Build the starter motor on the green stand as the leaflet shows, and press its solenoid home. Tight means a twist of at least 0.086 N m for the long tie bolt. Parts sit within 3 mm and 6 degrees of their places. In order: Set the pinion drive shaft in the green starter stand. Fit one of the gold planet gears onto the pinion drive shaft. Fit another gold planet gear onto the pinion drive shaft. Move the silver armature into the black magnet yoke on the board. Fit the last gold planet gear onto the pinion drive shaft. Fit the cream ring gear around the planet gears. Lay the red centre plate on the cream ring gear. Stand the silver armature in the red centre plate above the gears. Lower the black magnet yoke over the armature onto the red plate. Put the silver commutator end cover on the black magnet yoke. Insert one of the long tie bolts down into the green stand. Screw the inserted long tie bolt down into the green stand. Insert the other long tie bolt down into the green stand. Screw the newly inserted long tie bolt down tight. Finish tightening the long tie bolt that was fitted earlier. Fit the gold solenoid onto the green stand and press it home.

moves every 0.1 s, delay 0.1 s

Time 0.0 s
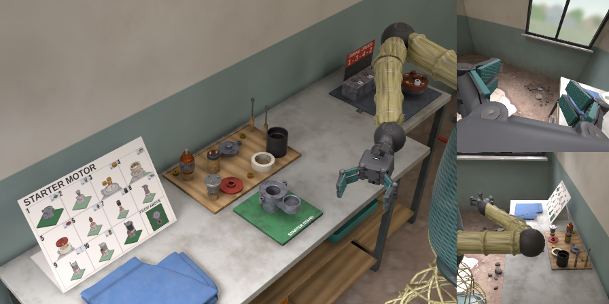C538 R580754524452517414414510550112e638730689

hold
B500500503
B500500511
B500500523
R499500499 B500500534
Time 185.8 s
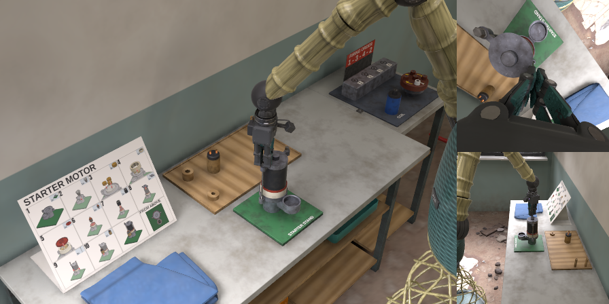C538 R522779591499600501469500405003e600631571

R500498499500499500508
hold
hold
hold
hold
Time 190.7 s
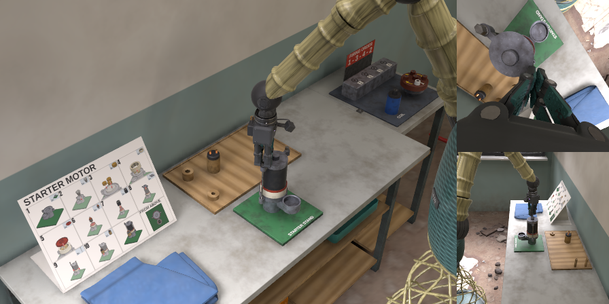C538 R522779591499600500473500404003e600630574

R500498499501499500510
R500498499501500500508
R500499499500500500500
R500500500
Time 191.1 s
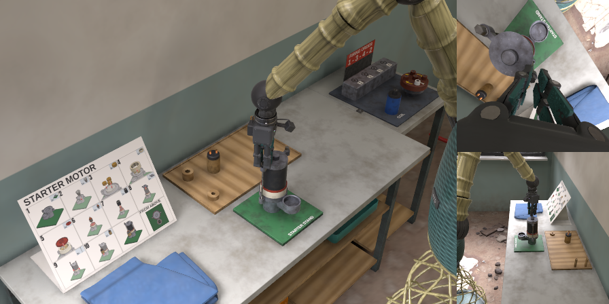C538 R522778590499600500473500404014e600630573

hold
R501500500500486500500
R501500499500465500500
R500500500500452500500
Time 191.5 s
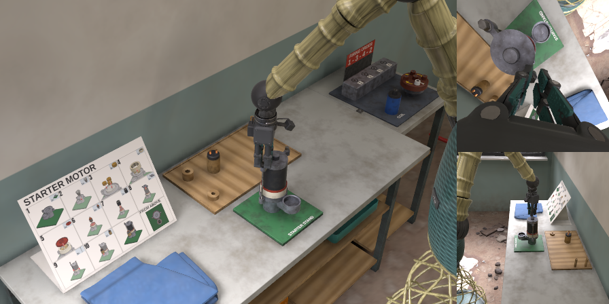C538 R522778590499600500498500400014e600629579

R500500501500449500500
R500500500500449500500e501500540
R500500499501449500500
R501500499501449500500
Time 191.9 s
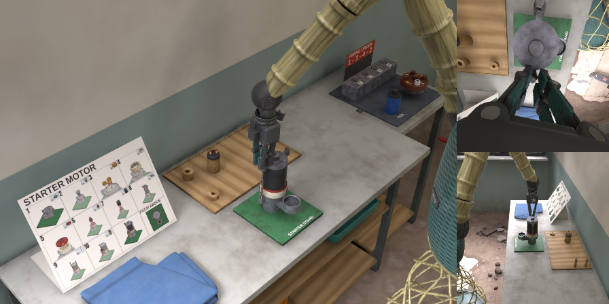C538 R522778590499600500569501428014e600629597

R501500500500449500500
R500500501500449500500
R500500500500449499500
R500500499500449499500
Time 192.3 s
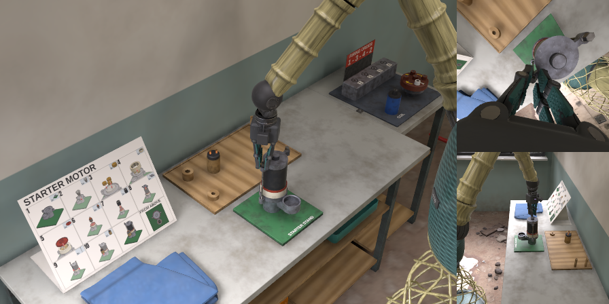C538 R522778591499600500600501498014e600632617

R500500499500449500500
R500501499499449500500
R500500499500449500500
R500500500500449500500
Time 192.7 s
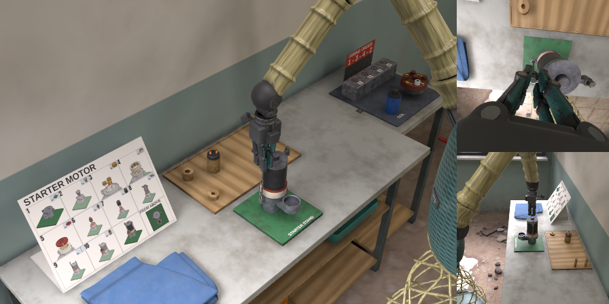C538 R522778590499600500572501569014e599640637

R501500499500449500500
R501500500500463500500
R500500500500484500500
hold
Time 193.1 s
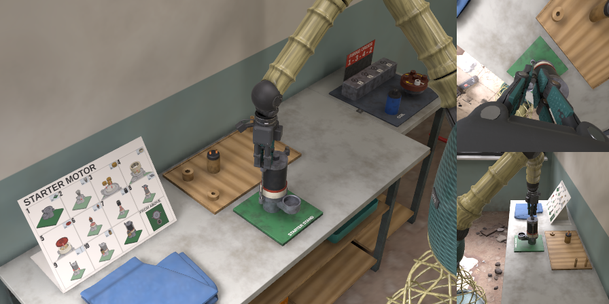C538 R522778591499600500526500596014e598647648

R500500499500500500486
R501500500
hold
hold
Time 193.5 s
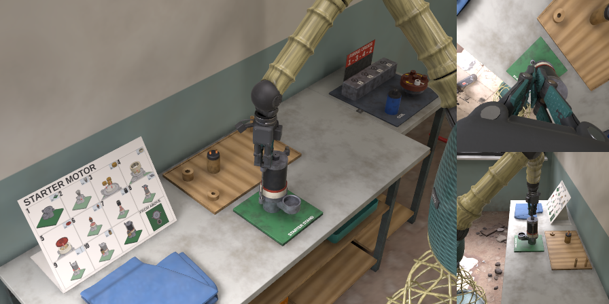C538 R522778591499600500526500596003e598647649

hold
R501500498500515500500
R501500498499537500500
R501500498500550500500
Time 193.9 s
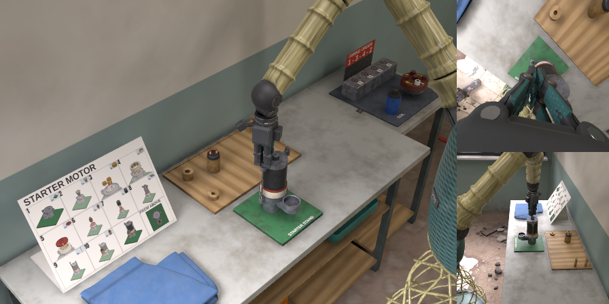C538 R522779591499600499550501586003e599644644

R501499498500553499500
R501499498500554499500
R501499498500555500500
R501499498501555500500
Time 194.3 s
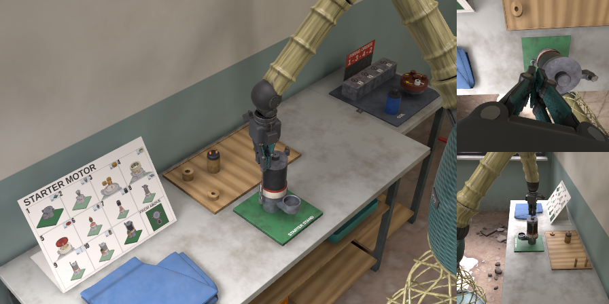C538 R522779591499600499597501523003e600635625

R500499498501554500500
R500499499500554500500
R500499499500555500500
R500499499500554500500
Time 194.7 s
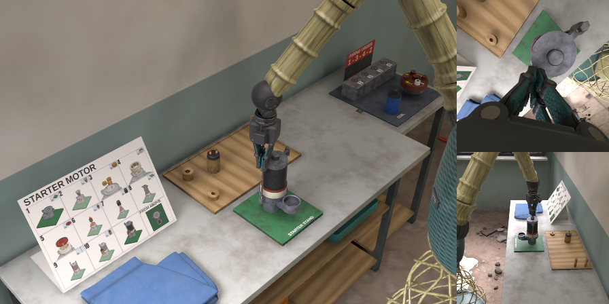C538 R522779591499600499583500444003e600630605

R500498499501554500500e500495447
R500498499501554500500
R500498499501553500500
R500498499500553500500
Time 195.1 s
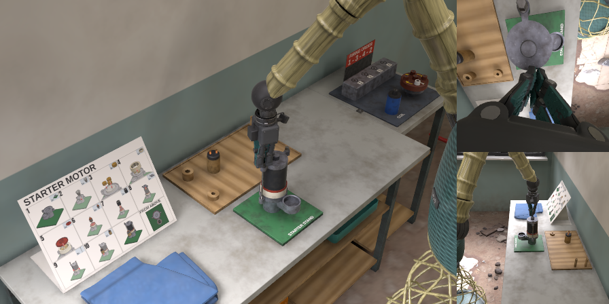C538 R522779591499600500515500401003e600629585

R500498499500553500500
R500498499501539500500e499506460
R500498499501517500500
hold
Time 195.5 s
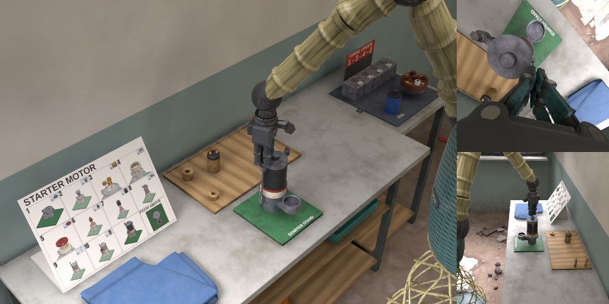C538 R522779591499600500460500408003e600631570

R500498499500500500500
hold
R500500499500500500500
hold
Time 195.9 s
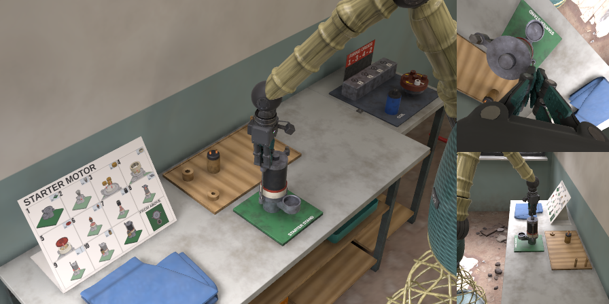C538 R522779591499600500459500409003e599631570

hold
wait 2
R500500499500499500510
R500500499500499500508
hold
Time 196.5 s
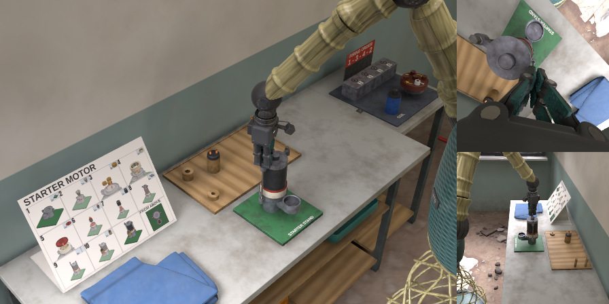C538 R522779590499600500459500409015e599631570

hold
R501499500500489500500
R501499500500469500500
R500499500500454500500
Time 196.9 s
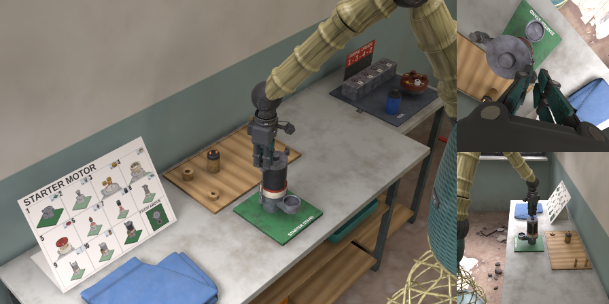C538 R522779590499600501472500404014e600630575

R500499500500449500500
R500499500500449499500
R500500499500449500500
R500500499500449500500
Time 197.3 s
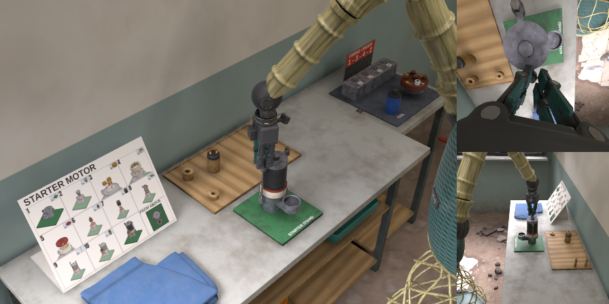C538 R522778590500600500547500412014e600629595

R501500500500449500500
R500500500500449500500e500507542
R500500500500449500500
R500500499500449500500
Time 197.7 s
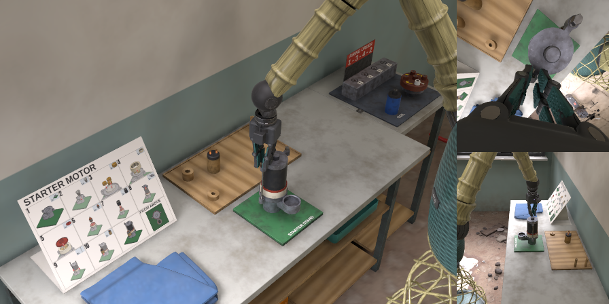C538 R522779590499600500596501471014e600632614

R500500500500449500500
R501500500500449500500
R500501499500449500500
R500500499500449500500
